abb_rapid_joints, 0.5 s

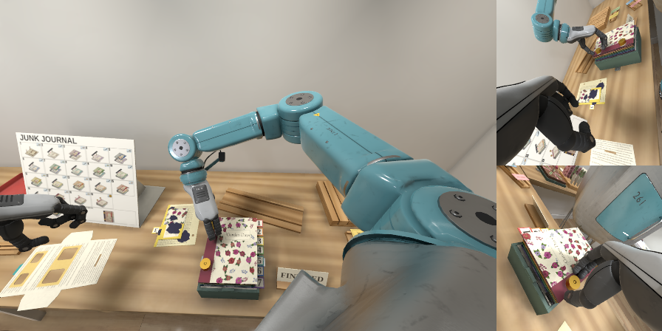R joints 98 37 -105 92 125 -85 -108, 399 -168 118, 0 -1 -100, -93 38 0, 34, tips 15 22 124, 24 71 125, 7 71 126. L joints 87 30 -70 75 104 -76 -48, 548 101 202, 0 0 -100, -1 100 0, 20, tips 17 -22 106, 17 -71 108, 6 -43 74. Torso joints 295. Base. Head -43 40. Camera 135 -58 560, 56 -52 -64, -68 -73 0
T_ROB_R: MoveAbsJ [98.0,36.6,-105.4,92.5,125.5,-85.0,-108.2], vmax, fine, tool0;
T_ROB_R: g_MoveTo 33.8;
T_ROB_R: Set_thumb [15.0,22.4,124.3];
T_ROB_R: Set_index [23.6,71.1,125.2];
T_ROB_R: Set_middle [6.6,71.4,125.6];
T_ROB_L: MoveAbsJ [86.6,30.1,-69.8,75.0,103.9,-76.0,-48.3], vmax, fine, tool0;
T_ROB_L: g_MoveTo 20.1;
T_ROB_L: Set_thumb [17.0,-22.2,106.4];
T_ROB_L: Set_index [16.9,-71.4,107.8];
T_ROB_L: Set_middle [6.2,-43.3,74.0];
Set_torso [294.8];
Set_base [0.0,0.0,0.0];
Set_head [-43.0,40.1];

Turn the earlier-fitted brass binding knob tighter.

T_ROB_R: MoveAbsJ [98.0,36.7,-105.4,92.6,125.5,-84.9,-108.1], vmax, fine, tool0;
T_ROB_R: g_MoveTo 3.5;
T_ROB_R: Set_thumb [17.1,45.7,119.5];
T_ROB_R: Set_index [22.6,58.3,123.3];
T_ROB_R: Set_middle [5.6,56.5,122.5];
T_ROB_L: MoveAbsJ [86.6,30.1,-69.8,75.1,103.9,-76.0,-48.3], vmax, fine, tool0;
T_ROB_L: g_MoveTo 20.2;
T_ROB_L: Set_thumb [16.9,-21.7,106.6];
T_ROB_L: Set_index [16.9,-71.4,107.9];
T_ROB_L: Set_middle [6.2,-43.5,73.7];
Set_base [0.1,0.0,0.0];
Set_head [-42.9,40.1];
